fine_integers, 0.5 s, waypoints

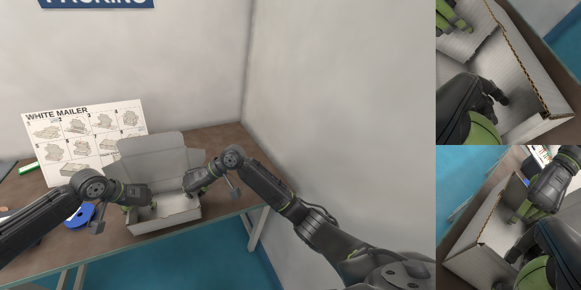R 460 -51 905, 21 14 -97, 2 99 14, 10, tips 16 24 124, 17 54 125, 7 43 69, -10 41 61, -21 40 55. L 479 134 876, 21 21 -96, -4 98 20, 45, tips 15 -6 124, 15 -87 125, 6 -44 72, -10 -40 64, -21 -39 58. Base. Head -18 40. Camera 103 -26 1428, 73 -24 -64, -31 -95 0
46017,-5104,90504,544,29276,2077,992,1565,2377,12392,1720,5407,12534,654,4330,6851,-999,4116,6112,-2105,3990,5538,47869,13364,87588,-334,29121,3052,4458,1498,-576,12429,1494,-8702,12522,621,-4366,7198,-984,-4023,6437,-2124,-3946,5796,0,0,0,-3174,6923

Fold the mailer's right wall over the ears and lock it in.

45965,-5654,90539,519,29269,2094,0,1826,4501,11861,2120,3006,11377,654,4409,6675,-991,4208,5953,-2134,4095,5374,47448,13752,86378,-358,29135,3817,4284,1543,-758,12462,1506,-8668,12583,621,-4367,6892,-983,-4072,6133,-2134,-4050,5491,-4,8,2,-3170,6923
